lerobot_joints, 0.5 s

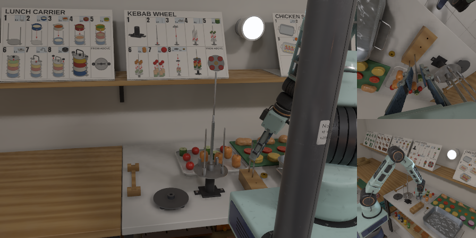R joints 26 33 4 118 43 28 -107, 492 -91 145, 26 27 -93, -72 70 0, 24. Torso joints 422. Base. Camera -401 375 603, 93 -18 -32, -19 -98 1
{"j1.pos": 26.1, "j2.pos": 32.5, "j3.pos": 3.5, "j4.pos": 118.1, "j5.pos": 42.9, "j6.pos": 28.1, "j7.pos": -106.9, "grip.pos": 17, "t1.pos": 422.5, "forward.pos": 0.0, "left.pos": 0.0, "turn_left.pos": 0.0}

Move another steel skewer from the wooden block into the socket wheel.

{"j1.pos": 26.3, "j2.pos": 32.8, "j3.pos": 3.7, "j4.pos": 118.1, "j5.pos": 43.0, "j6.pos": 27.8, "j7.pos": -107.2, "grip.pos": 0, "t1.pos": 422.4, "forward.pos": 0.0, "left.pos": 0.3, "turn_left.pos": 0.0}
